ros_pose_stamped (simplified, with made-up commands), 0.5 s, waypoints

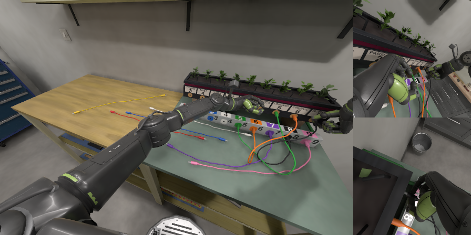R 599 -526 114, 39 46 -79, -17 -81 -56, 2, tips 17 34 107, 19 58 108, 7 45 63, -10 43 56, -22 42 51. L 579 -286 176, -36 -91 -21, -93 37 -1, 9, tips 18 -30 106, 18 -63 107, 6 -44 74, -10 -40 66, -21 -39 60. Base. Camera 105 13 504, 72 15 -68, 20 -98 0
right_pose: {position: {x: 0.5987, y: -0.5261, z: 0.1135}, orientation: {x: -0.936, y: 0.141, z: -0.169, w: 0.274}}
right_gripper: {position: 0.0020}
right_thumb: {thumb_x: 0.0171, thumb_y: 0.0342, thumb_z: 0.1070}
right_index: {index_x: 0.0191, index_y: 0.0578, index_z: 0.1076}
right_middle: {middle_x: 0.0067, middle_y: 0.0447, middle_z: 0.0628}
right_ring: {ring_x: -0.0101, ring_y: 0.0430, ring_z: 0.0559}
right_little: {little_x: -0.0219, little_y: 0.0419, little_z: 0.0506}
left_pose: {position: {x: 0.5794, y: -0.2861, z: 0.1762}, orientation: {x: 0.434, y: -0.646, z: 0.354, w: 0.519}}
left_gripper: {position: 0.0088}
left_thumb: {thumb_x: 0.0178, thumb_y: -0.0298, thumb_z: 0.1065}
left_index: {index_x: 0.0181, index_y: -0.0634, index_z: 0.1072}
left_middle: {middle_x: 0.0065, middle_y: -0.0438, middle_z: 0.0741}
left_ring: {ring_x: -0.0097, ring_y: -0.0400, ring_z: 0.0663}
left_little: {little_x: -0.0213, little_y: -0.0394, little_z: 0.0595}
base: {forward: 0.0000, left: 0.0000, turn_left: 0.000}

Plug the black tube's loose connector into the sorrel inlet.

right_pose: {position: {x: 0.5995, y: -0.5262, z: 0.1138}, orientation: {x: -0.936, y: 0.141, z: -0.169, w: 0.273}}
right_gripper: {position: 0.0000}
right_thumb: {thumb_x: 0.0194, thumb_y: 0.0462, thumb_z: 0.1009}
right_index: {index_x: 0.0213, index_y: 0.0467, index_z: 0.1004}
right_middle: {middle_x: 0.0067, middle_y: 0.0447, middle_z: 0.0627}
right_ring: {ring_x: -0.0103, ring_y: 0.0433, ring_z: 0.0557}
right_little: {little_x: -0.0215, little_y: 0.0419, little_z: 0.0505}
left_pose: {position: {x: 0.5793, y: -0.2861, z: 0.1762}, orientation: {x: 0.434, y: -0.646, z: 0.354, w: 0.519}}
left_gripper: {position: 0.0090}
left_thumb: {thumb_x: 0.0178, thumb_y: -0.0297, thumb_z: 0.1067}
left_middle: {middle_x: 0.0065, middle_y: -0.0432, middle_z: 0.0736}
left_ring: {ring_x: -0.0098, ring_y: -0.0400, ring_z: 0.0657}
left_little: {little_x: -0.0208, little_y: -0.0394, little_z: 0.0589}
base: {forward: 0.0000, left: -0.0002, turn_left: 0.000}
